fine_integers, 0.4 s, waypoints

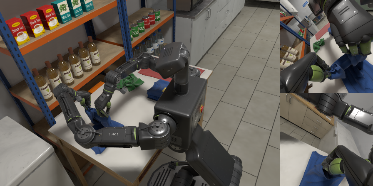R 409 127 1014, 0 0 -100, 31 95 0, 0, tips 12 42 124, 21 45 124, 4 52 126, -13 47 122, -27 49 109. L 553 114 1017, 1 -1 -100, 12 99 -1, 0, tips 16 -38 125, 22 -52 126, 2 -48 126, -13 -47 121, -27 -49 109. Base. Camera -228 754 1872, 41 -65 -64, -88 -46 -10
40873,12721,101420,4999,30976,61,0,1239,4180,12438,2136,4532,12395,434,5205,12582,-1252,4679,12155,-2728,4891,10911,55271,11362,101669,1857,31253,-108,0,1640,-3837,12525,2234,-5181,12614,184,-4823,12612,-1275,-4699,12117,-2717,-4909,10937,0,0,0

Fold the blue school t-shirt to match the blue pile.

40838,12523,101413,5001,30977,64,0,1942,7746,10480,1877,2886,11535,470,4086,11936,-1247,4729,12123,-2709,4944,10907,55264,11172,101636,1845,31245,-174,0,1948,-7629,10518,1844,-3015,11619,495,-3779,11982,-1276,-4697,12119,-2797,-4962,10933,7,10,7
